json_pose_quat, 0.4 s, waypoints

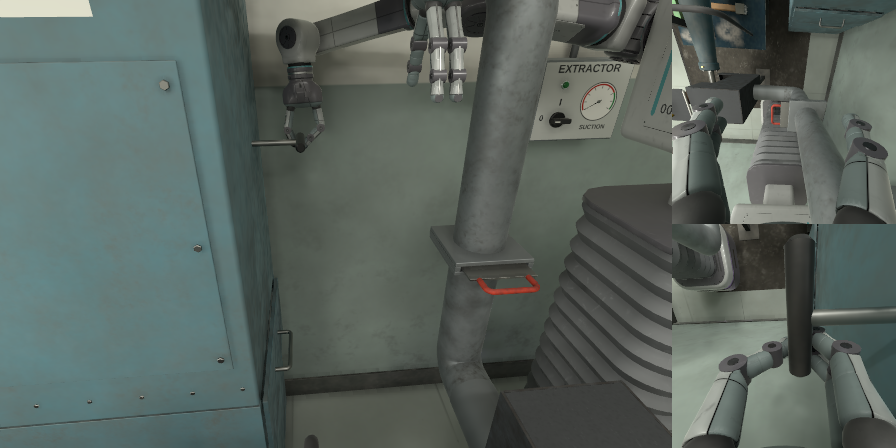R 692 -380 1086, -5 13 -99, 100 0 -5, 0, tips 0 4 138, 12 15 147, -12 12 146. L 529 2 1269, 0 0 -100, 0 -100 0, 126, tips 0 75 145, 12 -74 147, -12 -74 147. Camera 702 531 1331, -8 -89 -45, -100 9 -1
{"right": {"position": [0.692, -0.380, 1.086], "rotation": [0.062, -0.706, -0.705, -0.030], "gripper": 0.000, "thumb": [0.000, 0.004, 0.138], "index": [0.012, 0.015, 0.147], "middle": [-0.012, 0.012, 0.146]}, "left": {"position": [0.529, 0.002, 1.269], "rotation": [0.001, -1.000, 0.000, 0.000], "gripper": 0.126, "thumb": [0.000, 0.075, 0.145], "index": [0.012, -0.074, 0.147], "middle": [-0.012, -0.074, 0.147]}}

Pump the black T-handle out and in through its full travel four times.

{"right": {"position": [0.737, -0.383, 1.102], "rotation": [-0.013, -0.698, -0.709, -0.105], "thumb": [0.000, 0.015, 0.130], "index": [0.012, -0.011, 0.135], "middle": [-0.012, -0.011, 0.135]}, "left": {"position": [0.528, 0.003, 1.271], "rotation": [0.000, -1.000, -0.001, -0.001]}}
